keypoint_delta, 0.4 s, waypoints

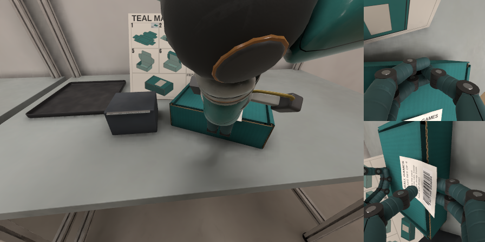R 90 160 251, 28 69 66, -26 72 -64, 18, tips 0 -18 145, 12 18 147, -12 17 146. L 149 171 414, 49 87 8, 83 -43 -34, 0, tips 0 5 144, 12 -1 145, -12 4 142. Base. Head 16 37. Camera 258, 0 60 80, 100 0 0

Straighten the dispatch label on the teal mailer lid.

R498544494501497503499503497t500500500i500500500m500500500 L500509500502500499494504502t500487493i500510495m500506498 B500500500 E500500
